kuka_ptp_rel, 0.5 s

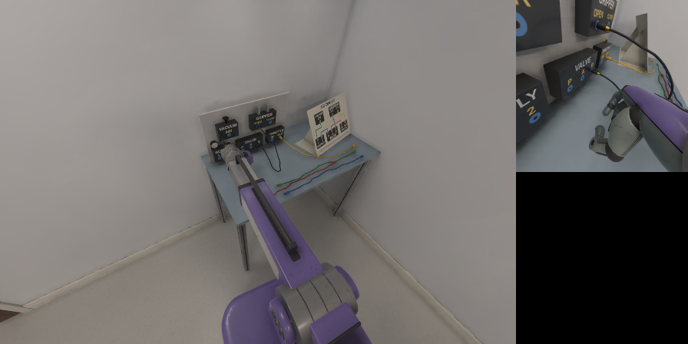R joints -3 86 134 -37 -62 99, 778 -58 68, 39 10 -92, 21 -98 -2, 6, tips 17 30 104, 18 66 105, 6 36 87, -9 32 78, -19 32 70. Torso joints 634. Base. Camera 31 141 775, 65 -26 -72, -37 -93 0

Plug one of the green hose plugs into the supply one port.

PTP_REL {A1 6.56, A2 -0.82, A3 -77.4, A4 14.81, A5 13.49, A6 -27.26}
GRIP(5.8)
